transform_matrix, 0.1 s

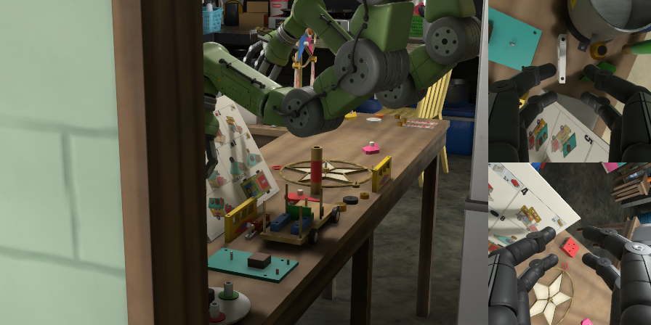R 574 -340 325, 68 -20 -71, 45 -65 61, 29, tips 18 -23 147, 18 22 146, -18 23 147, -18 -23 146. L 532 107 175, 7 34 -94, 93 32 18, 30, tips 18 23 147, 18 -23 147, -18 -23 146, -18 22 146. Base. Camera -278 1572 677, 40 -87 -27, -91 -42 -1
right matrix: 0.577 0.452 0.681 0.574 0.737 -0.647 -0.195 -0.340 0.352 0.615 -0.706 0.325; gripper: 0.029; thumb: 0.018 -0.023 0.147; index: 0.018 0.022 0.146; middle: -0.018 0.023 0.147; ring: -0.018 -0.023 0.146
left matrix: -0.363 0.929 0.069 0.532 0.884 0.320 0.340 0.107 0.294 0.185 -0.938 0.175; gripper: 0.030; thumb: 0.018 0.023 0.147; index: 0.018 -0.023 0.147; middle: -0.018 -0.023 0.146; ring: -0.018 0.022 0.146
base: 0.000 0.000 0.000

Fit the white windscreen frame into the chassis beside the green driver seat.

right matrix: 0.576 0.452 0.681 0.574 0.738 -0.646 -0.196 -0.340 0.351 0.615 -0.705 0.326; index: 0.018 0.023 0.146; ring: -0.018 -0.022 0.146
left matrix: -0.363 0.929 0.069 0.533 0.884 0.320 0.340 0.108 0.294 0.185 -0.938 0.166; gripper: 0.033; thumb: 0.018 0.026 0.147; index: 0.018 -0.025 0.147; middle: -0.018 -0.026 0.147; ring: -0.018 0.025 0.147
